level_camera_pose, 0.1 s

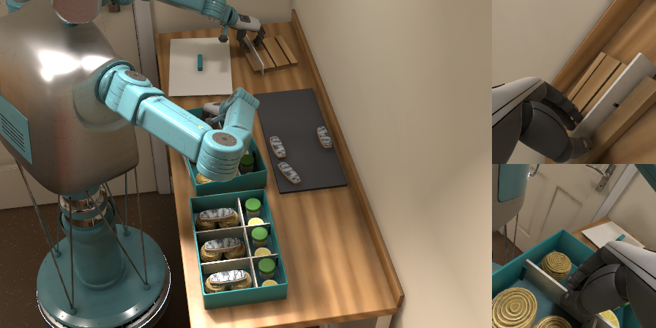R -107 1340 1434, -24 97 -6, -39 -4 92, 0, tips 16 40 124, 21 52 124, 4 51 125. L 19 1344 1876, 6 97 24, -95 13 -30, 22, tips 15 -28 124, 21 -65 125, 4 -65 125. Base. Camera 1386, 0 71 70, 100 0 0
R473835609476597494461496592000t500500500i500500500m500500500 L505836719506597524405513470022t500500500i500500500m500500500 B500500500

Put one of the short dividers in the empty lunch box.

R474835608t500526487i499484492m501489493 L505836719506597524405513470018t500497500i500503500m500503500
